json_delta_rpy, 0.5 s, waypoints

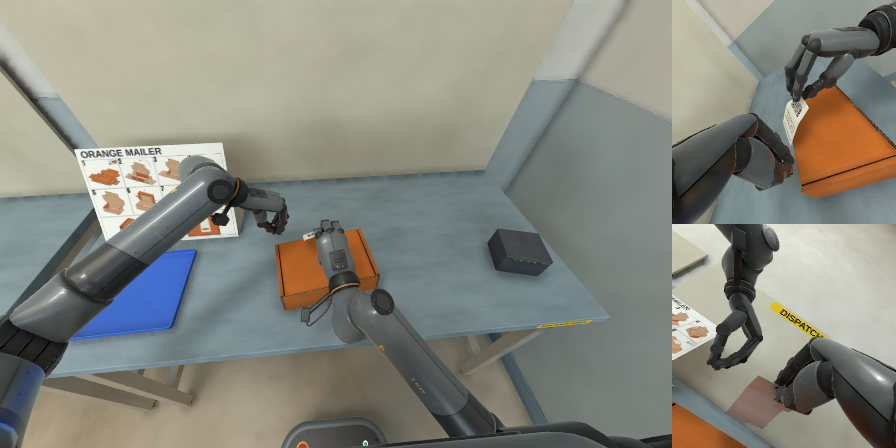R 522 4 1035, 87 16 -47, 46 8 89, 0, tips 17 40 123, 24 52 125, 6 53 125, -13 51 120. L 565 120 1015, 1 -1 -100, -40 92 -1, 0, tips 16 -42 122, 24 -52 124, 6 -50 124, -13 -52 121. Base. Camera 130 -6 1494, 68 -5 -73, -7 -100 0

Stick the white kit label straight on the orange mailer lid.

{"right": {"position": {"x": -2.2, "y": -5.1, "z": -5.0}, "rotation": {"roll": 5.4, "pitch": 1.4, "yaw": -3.3}, "thumb": {"thumb_x": 2.1, "thumb_y": 7.7, "thumb_z": -2.8}, "index": {"index_x": 0.0, "index_y": -5.6, "index_z": -2.2}, "middle": {"middle_x": 0.0, "middle_y": -4.2, "middle_z": -2.0}, "ring": {"ring_x": -0.1, "ring_y": 0.9, "ring_z": 0.3}}, "left": {"position": {"x": 0.0, "y": -0.2, "z": -0.1}, "thumb": {"thumb_x": 0.2, "thumb_y": 0.0, "thumb_z": 0.0}, "index": {"index_x": 0.0, "index_y": 1.2, "index_z": 0.1}, "middle": {"middle_x": 0.0, "middle_y": -0.1, "middle_z": -0.3}, "ring": {"ring_x": -0.4, "ring_y": -0.2, "ring_z": 0.0}}, "base": {"forward": 0.9, "left": 0.0, "turn_left": 0.0}}
